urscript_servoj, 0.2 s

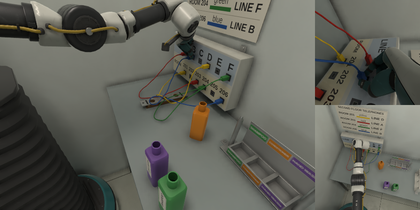R joints 70 3 30 33 -60 -95, 768 -193 196, 58 -17 -79, 29 96 0, 3, tips 19 34 124, 16 58 125, 6 45 63, -10 43 56, -22 42 51. Torso joints 405. Base. Camera 196 -625 442, 52 61 -60, 75 -66 -2
servoj([1.2196, 0.0456, 0.5298, 0.5806, -1.0406, -1.6518])
rq_move(248)
set_thumb([0.019, 0.034, 0.124])
set_index([0.016, 0.058, 0.125])
set_middle([0.006, 0.045, 0.063])
set_ring([-0.010, 0.043, 0.056])
set_little([-0.022, 0.042, 0.051])
set_torso([0.405])
set_base([0.000, 0.000, 0.0000])

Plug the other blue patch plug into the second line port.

servoj([1.2295, 0.0481, 0.5080, 0.5842, -1.0207, -1.6655])
rq_move(255)
set_thumb([0.019, 0.068, 0.108])
set_index([0.023, 0.025, 0.107])
set_base([0.000, 0.000, 0.0004])
